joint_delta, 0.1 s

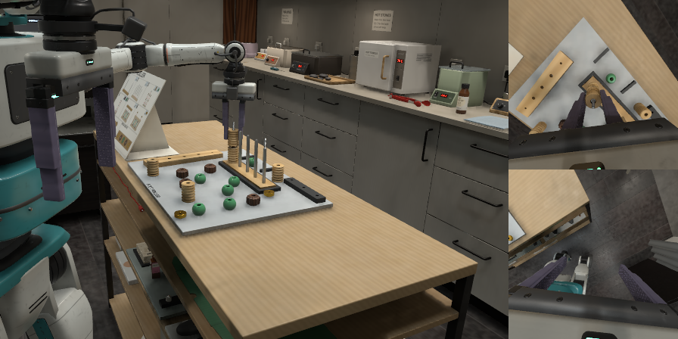R joints 130 52 -97 123 -56 97 -108, 318 -195 274, 0 0 -100, 0 -100 0, 128. L joints 78 93 -74 79 -90 94 -100, 342 641 117, 0 0 -100, 100 5 0, 34. Torso joints 387. Base. Camera 655 -749 493, -16 93 -32, 98 18 3

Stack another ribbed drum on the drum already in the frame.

L494501495501503488500515 B500500500
